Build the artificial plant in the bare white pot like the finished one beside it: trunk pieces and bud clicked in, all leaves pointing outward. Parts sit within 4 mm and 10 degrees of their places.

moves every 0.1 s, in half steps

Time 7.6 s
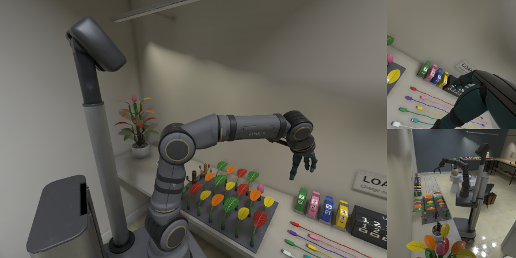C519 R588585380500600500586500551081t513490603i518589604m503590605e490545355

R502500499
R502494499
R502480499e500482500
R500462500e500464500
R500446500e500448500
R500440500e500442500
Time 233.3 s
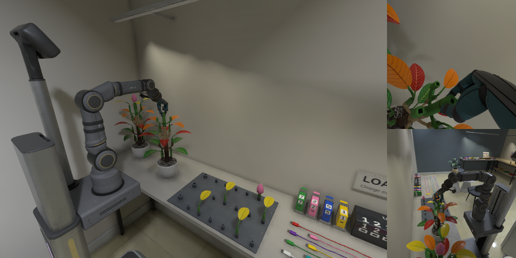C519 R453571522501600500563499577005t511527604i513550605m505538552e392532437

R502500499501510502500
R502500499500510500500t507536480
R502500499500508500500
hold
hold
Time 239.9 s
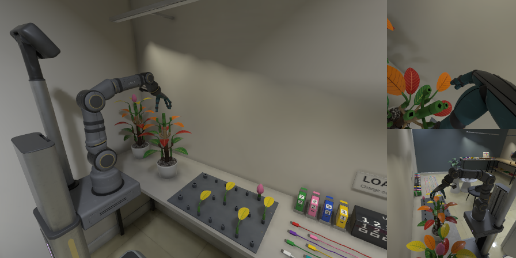C519 R453562522500600500566500575081t512490603i520588605m505589605e393532438

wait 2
R510496491t500508501i500496500m500496500
R521496479500504500500t500514501i500491500m500491500
R545508453500510500500t500516501i500489500m500488500
R568524426500518500500t500514500i500492499m500488500
R589540400500526500500t500514500i500491499m500488500
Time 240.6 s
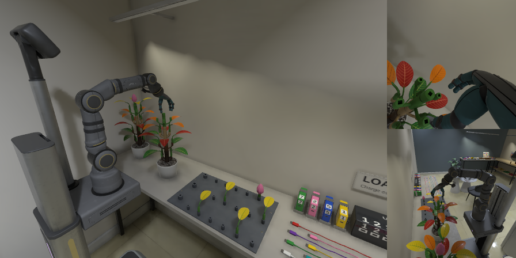C519 R460564515500600500570500572056t513508604i520575605m505576605e393532437

R601552384500534500500t500512500i500488500m500488500
R605560377500540500500t500507500i500488500m500488500
R605564375500546500500t500504500i500495500m500493500
R602568374500550500500t500502500i500495500m500495500
R600570374500554500500t500502500i500498500m500499500
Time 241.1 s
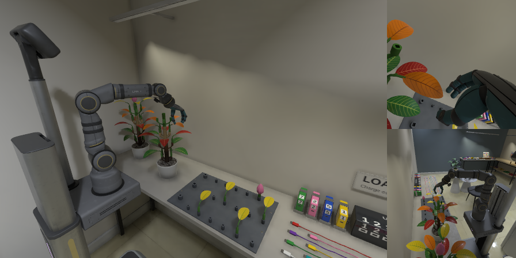C519 R480576491500600501587500549033t513517604i520563605m505563605e392532435

R598572375500556500500t501515497i499491499m500493498
R596574375498558501500t500503500i500498500m500498500
R595576376498558501500t501515496i499492498m500491498
R593578376498560501500t500493501i500502500m500502501
R591580377500560500500m500502501
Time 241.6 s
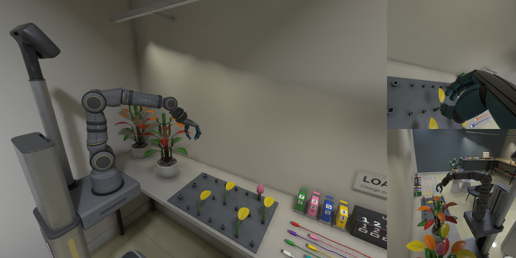C519 R499590467499600500599501511019t513526603i519557604m505558604e398533438

R589582378499560498500
R588584376499560498500
R586586376499558498500
R584588377499556498500
R582588377499554498500
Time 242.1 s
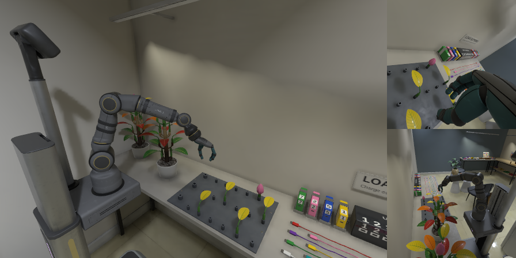C519 R516607443500600501596501472029t513518604i520560605m505560605e414536443

R581592378498550499500
R579594379498546501500
R577598379498542501500
R575602380500538500500
R572606383499530498500
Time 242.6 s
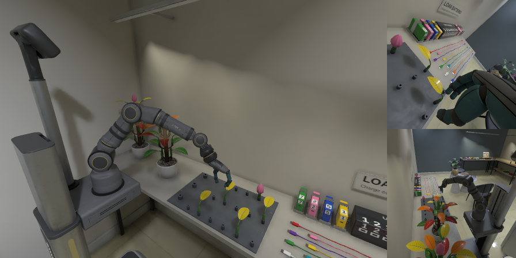C519 R531626419499600500583501445029t513518604i520560605m505560605e435548445

R569610388499520498500
R563612396
R556614406
R543610427499502498500
R532602447
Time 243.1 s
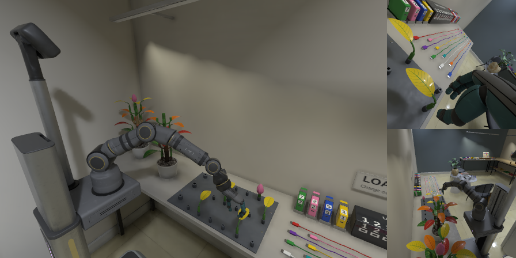C519 R543648400499600500579501439029t513518604i520560605m505560605e451567436

R520586469
R511568486
R505542496
hold
hold
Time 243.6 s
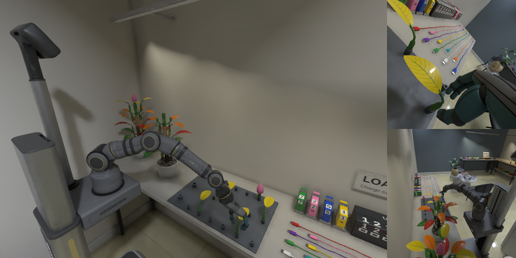C519 R545658397500600500579500439029t513518604i520560605m505560605e455577433

R499502502
hold
hold
hold
R501508502t500504501i500497501m500495500
R501516502
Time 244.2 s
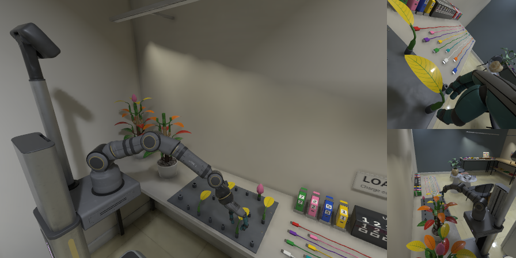C519 R545659397500600500579500439028t513519604i520560605m505560605e455577433

R501526502t500505500i500496500m500495500
R501528502t500506500i500494500m500495500
R501526502t500506500i500494500m500495500
R501522502t500505500i500494500m500495500
Rt500506500i500494500m500494500
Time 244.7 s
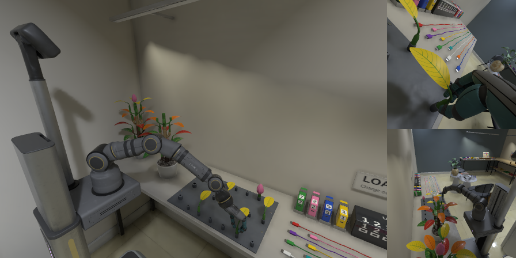C519 R545664397500600500579500439012t513527605i520552606m505551606e456580433

Rt500506500i500494500m500494500
R498502501t500506500i500494500m500494500
Rt500501499i500493499m500500499
Rt500506498i500497499m500497498
Rt500510496i499497498m500496497
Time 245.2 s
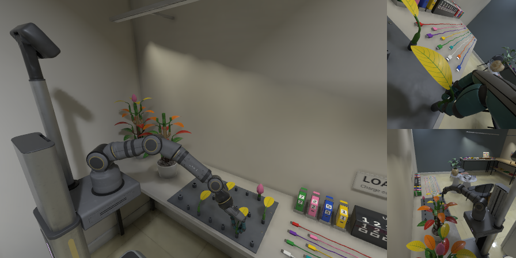C519 R545665397500600500579500439005t513529605i521546606m505548606e457581433

Rt500508498i499499499m500496499
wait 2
Ri499497499
hold
R499500502
hold
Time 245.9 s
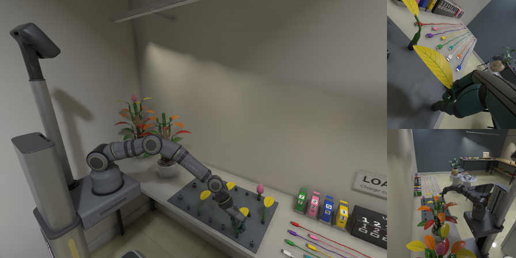C519 R544665397500600500579500439004t513530605i520547606m505548606e457581433

hold
hold
R498490501
R498478501
R501460502500498500500
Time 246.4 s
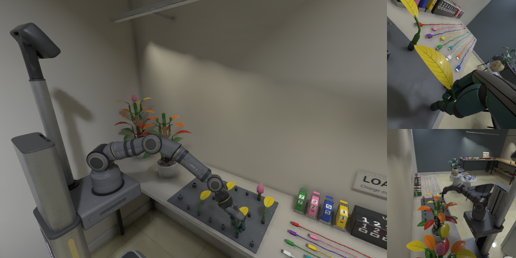C519 R544663397500600500579500439004t513530605i520547606m505548606e456580433

R499442504
R491416517500496500500
R479390535500492500500
R464372561500488500500
R451368579500486500500
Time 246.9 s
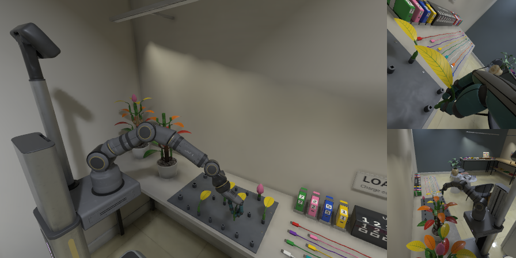C519 R541645403500600500582500443004t513530605i520547606m505548606e451567436

R439370595501484502500t501507498m500496498
R433376605501482502500t501508498i499496499
R429380611501480502500i499496498m500495497
R425384614501478502500e393414519
R424388616501476502500t501508497
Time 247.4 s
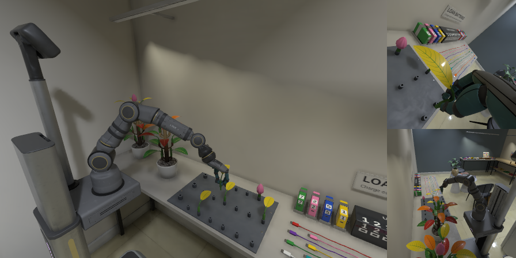C519 R528621423500600500589500454004t513530605i520546605m506547605e433546443

R422392617501474502500m499496498
R423394621501474502500
R421398621500474500500
R420400624500472500500
R418402625501472502500
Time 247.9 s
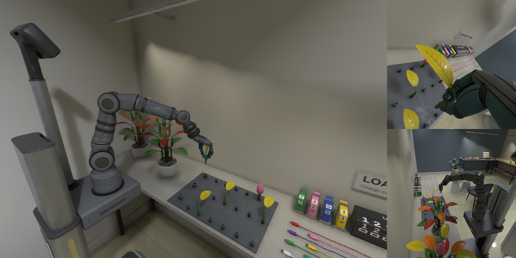C519 R512601447501600500596499471003t513531604i520547605m505547605e412535443

R416402625501472502500
R417404627501474502500
R415406628501474502500
R415410630501474502500
R414412630501474502500
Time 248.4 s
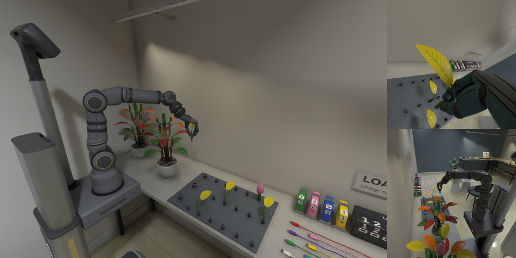C519 R495582471500600500599500488003t513531604i520547605m505547605e398533438

R414416630500474500500
R412418633500476500500
R410422633500478500500
R410426633501478502500t501506498i500497499
R408430634501480502500t501507498
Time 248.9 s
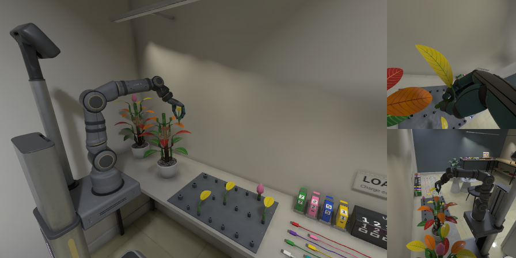C519 R477567497500600500600500504004t513531604i520547605m505547605e395532439

R407436636501482502500t501508498
R408442638500486500500
R408452634500490500500i499496499
R414464626
R424484610
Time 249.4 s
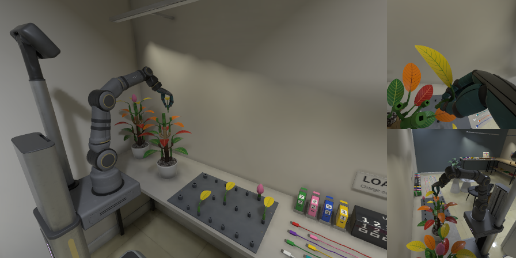C519 R459556523500600500599500512003t513531605i520546605m505547605e400534448

R438502592
R458522563
R475532537
R490528515t501505498i499497499m500497499
hold
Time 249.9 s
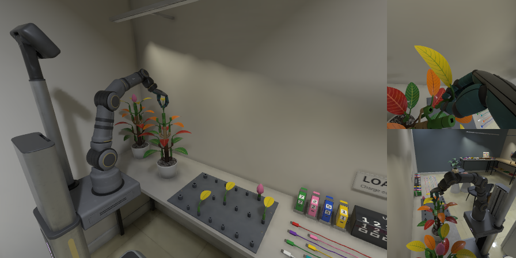C519 R451560533500600500599500512004t513531605i520547605m505547605e402536456

hold
R502502499
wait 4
R504500499
hold
hold
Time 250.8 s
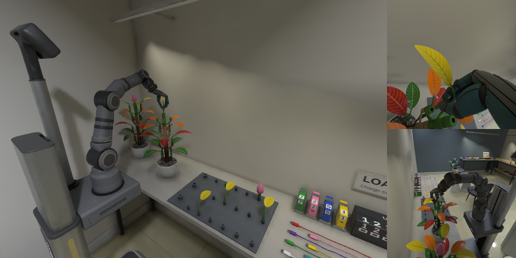C519 R451561533500600500599500512004t514530604i520547606m505547605e402536455

R505504496500496500500
R505508496500492500500
R505516496
R503522497
R504524499
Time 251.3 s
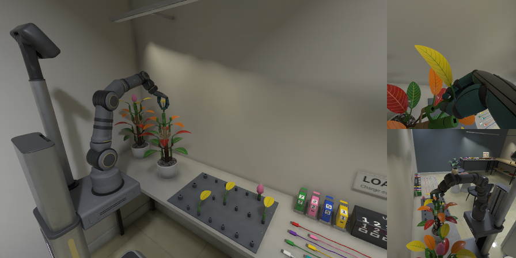C519 R452564533500600500599500516004t514530604i520547605m505547605e401535454

R504524499
R502518499
hold
hold
R502500499
hold
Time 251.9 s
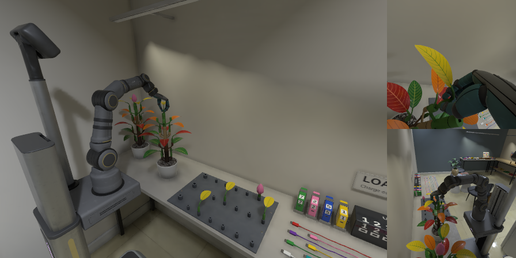C519 R452566533500600500599500516004t514530604i520547605m505547605e401535453

hold
R502506499
R502514499
R501520498
R501520498
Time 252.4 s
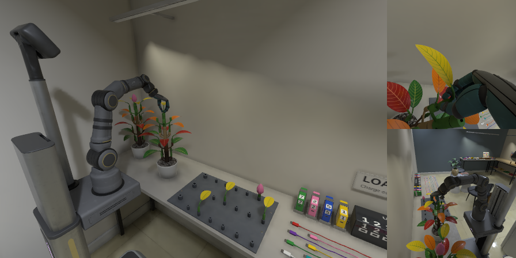C519 R452568533500600500599500516004t514530604i520547606m505547605e401535453

R501516498t500506499
hold
hold
hold
hold
Rt500503499i500498499m500499499
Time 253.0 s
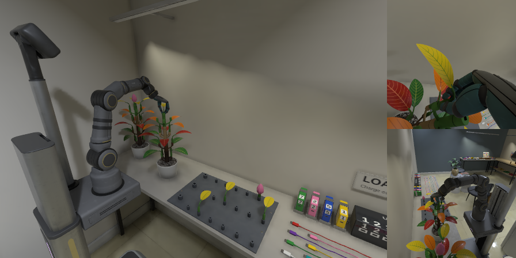C519 R452570532500600500599500516004t513530605i520547606m505547605e401535452

Rt500499500i500499500m500499500
Ri500501500m500501500
Rt500498500i500502500m500502500
Rt500498500i500503500m500503500
Rt500497500i500504500m500503500
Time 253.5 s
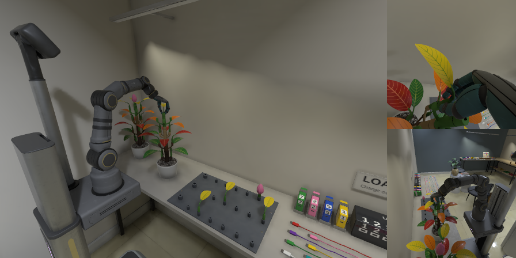C519 R452570532500600500599500516009t513528605i521549606m505550605e401535452

Rt500493500i500509500m500508500
Rt500490500i500511500m500510500
hold
Rt499495499m500505500
hold
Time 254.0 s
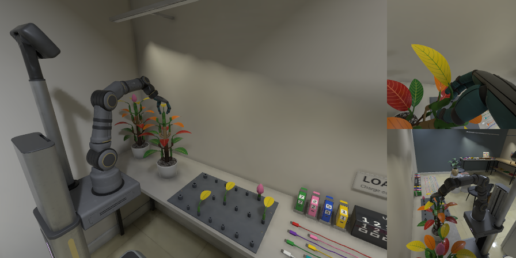C519 R452570532500600500599500516030t513518605i521560606m505560606e401535452

hold
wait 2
R500486500
R502464499500498500500
R508444493500496500500
R520438484500490500500
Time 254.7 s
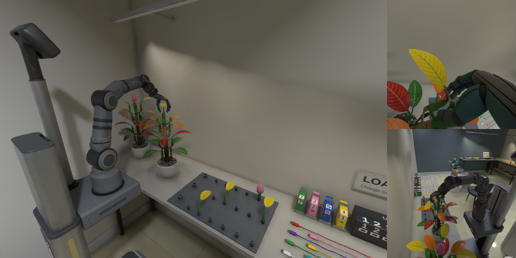C519 R452566532500600500599500517030t512517604i521561606m505561605e401535453

R541448463498484501500
R564466441496474501500
R584488417496464499500
R594508401495456497500
R595528392495448497500
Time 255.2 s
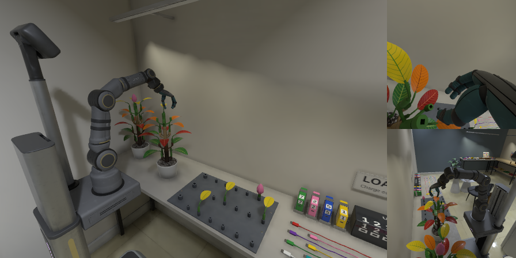C519 R464560521500600498594500534031t512517604i521561606m505561605e400533446

R592544389494442495500
R586556389494438495500
R578562389494436493500
R569566394494436493500
R560570399493434492500
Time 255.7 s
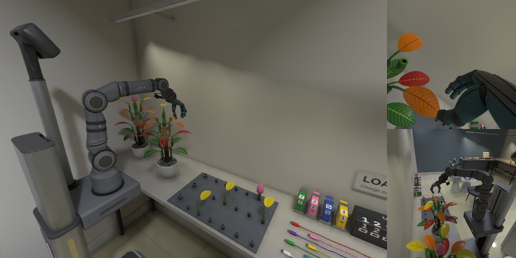C519 R480570500505600495573500569031t512517604i521561606m505561605e397532439

R554574401493432492500
R550578402495430491500
R546582403495428491500
R542586402497428490500
R539592401497426490500
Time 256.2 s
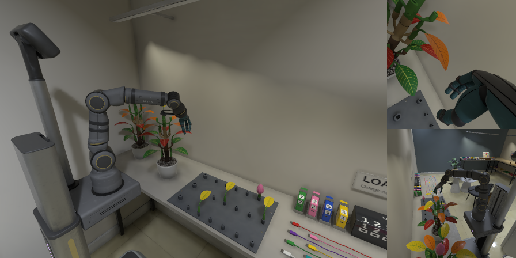C519 R490586480512599496534500594031t512517604i521561606m505561605e403533440

R537594399499424490500
R534598398498422488500
R532600397500422487500
R527604396501424489500
R526608396503426491500
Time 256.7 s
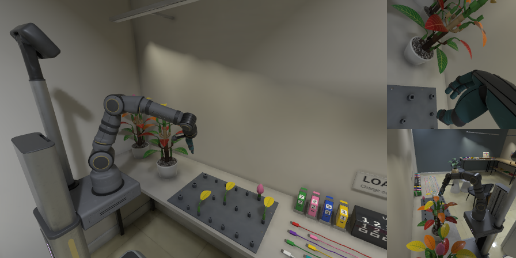C519 R497605461519598504483500599031t512517604i521561606m505561605e421539442

R524612397503428491500
R524616397503430491500
R522620398503434491500
R520624400504438493500
R518628407505444494500
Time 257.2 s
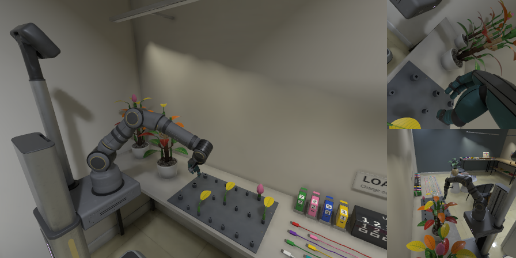C519 R502628441520597516440499580031t512517604i521561606m505561605e442554437

R515630416503450495500e569600436
R512626436503460495500e546590424
R508614456503472495500e531578422
R505596474e517562439
R503576489e513548461
